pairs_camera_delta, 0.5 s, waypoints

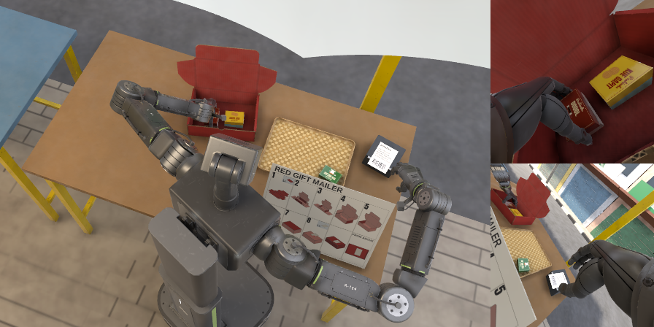R 471 53 1546, -9 22 97, -17 -96 20, 37, tips 12 14 104, 18 64 106, 3 64 105, -11 63 102, -23 66 92. L -132 -193 1996, 2 46 89, -9 89 -45, 81, tips 12 7 104, 18 -86 105, 3 -88 106, -11 -87 103, -23 -85 88. Base. Camera 2533, 4 -45 -89

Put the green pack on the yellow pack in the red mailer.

R: position x=+0 y=+0 z=+0 grip=+1 thumb thumb_x=+0 thumb_y=+1 thumb_z=+0 middle middle_x=+0 middle_y=+1 middle_z=+0 ring ring_x=+0 ring_y=+0 ring_z=+0 little little_x=+0 little_y=+0 little_z=+0 | L: position x=+1 y=-15 z=-29 rotation rx=-0.1 ry=+0.0 rz=+0.0 thumb thumb_x=+0 thumb_y=+3 thumb_z=-1 index index_x=+0 index_y=-4 index_z=-2 middle middle_x=+0 middle_y=-1 middle_z=+0 ring ring_x=+0 ring_y=-2 ring_z=+0 little little_x=-1 little_y=-3 little_z=-1 | base forward=+0 left=+0 turn_left=+0.0
